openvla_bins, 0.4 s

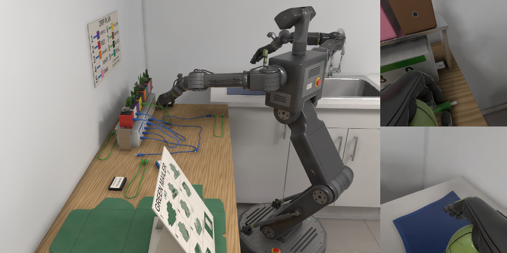R 421 -390 2227, -36 92 17, -52 -35 78, 96, tips 15 -12 123, 21 106 124, 4 106 125, -13 107 122, -28 104 102. L -143 -112 2113, -1 65 76, 100 -2 2, 9, tips 18 -30 106, 18 -64 107, 6 -43 74, -10 -40 66, -22 -40 59. Base. Camera 764, -1 -91 -41

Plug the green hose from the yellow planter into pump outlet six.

128 128 128 128 128 128 255 128 128 128 128 128 128 128 128 128 128 128 128 128 128 128 128 128 128 128 128 128 11 128 124 128 129 133 128 128 128 128 128 128 128 128 128 128 128 128 128
